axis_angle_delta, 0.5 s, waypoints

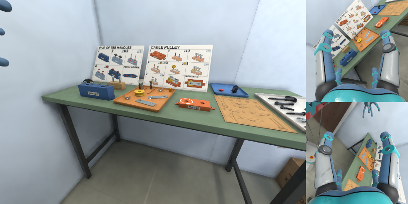R 295 -251 318, 24 88 -40, 97 -24 5, 126, tips 0 -73 123, 72 0 123, 0 72 123, -72 0 123. L 419 270 286, 74 -59 -32, -58 -80 15, 126, tips 0 73 123, 73 0 123, 0 -73 123, -73 0 123. Base. Head -1 25. Camera 166 -2 238, 91 -2 -42, -3 -100 0

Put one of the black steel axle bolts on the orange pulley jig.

right position: 0.1 -0.1 -0.1; rotation: 0.19 0.98 0.01 0.1
left position: 0.3 -0.1 0.0; rotation: 0.21 0.96 -0.17 0.2
base: 8.3 -0.6 -11.4
